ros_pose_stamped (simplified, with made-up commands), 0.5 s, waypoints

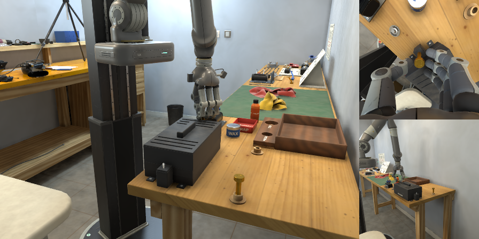R 371 106 132, 0 0 -100, 95 -32 0, 31, tips 0 -28 175, 30 25 178, 0 26 178, -30 25 178. Base. Camera 1079 -689 440, -69 66 -30, 69 72 0
pose: {position: {x: 0.3706, y: 0.1063, z: 0.1324}, orientation: {x: 0.811, y: 0.585, z: 0.000, w: 0.001}}
gripper: {position: 0.0312}
thumb: {thumb_x: 0.0000, thumb_y: -0.0283, thumb_z: 0.1754}
index: {index_x: 0.0303, index_y: 0.0251, index_z: 0.1777}
middle: {middle_x: 0.0000, middle_y: 0.0262, middle_z: 0.1780}
ring: {ring_x: -0.0303, ring_y: 0.0249, ring_z: 0.1778}
base: {forward: 0.0000, left: 0.0000, turn_left: 0.000}

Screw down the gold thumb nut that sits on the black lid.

pose: {position: {x: 0.3708, y: 0.1068, z: 0.1323}, orientation: {x: 0.419, y: 0.908, z: 0.000, w: 0.001}}
thumb: {thumb_x: 0.0000, thumb_y: -0.0283, thumb_z: 0.1763}
index: {index_x: 0.0303, index_y: 0.0259, index_z: 0.1779}
middle: {middle_x: 0.0000, middle_y: 0.0269, middle_z: 0.1779}
ring: {ring_x: -0.0303, ring_y: 0.0262, ring_z: 0.1782}
base: {forward: -0.0001, left: 0.0000, turn_left: 0.000}
